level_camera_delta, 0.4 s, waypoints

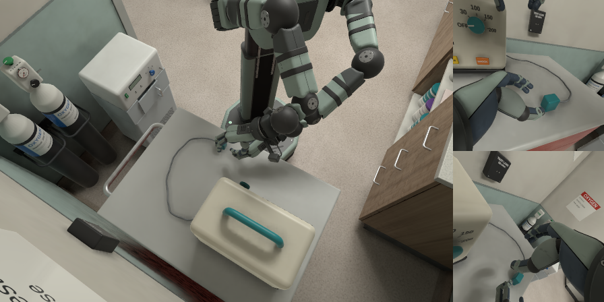R -13 779 350, -26 96 -11, -96 -24 17, 52, tips 13 7 105, 20 71 105, 5 72 105, -8 34 56. L 8 924 438, -77 52 36, 42 -1 91, 43, tips 13 -11 104, 20 -67 105, 5 -67 105, -9 -34 55. Camera 1910, -3 91 41, 100 3 0

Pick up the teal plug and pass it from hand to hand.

R500500500500500500499t500500500i500500500m500500500r500500500 L449537518501503502501t500500500i500500500m500500500r500500500
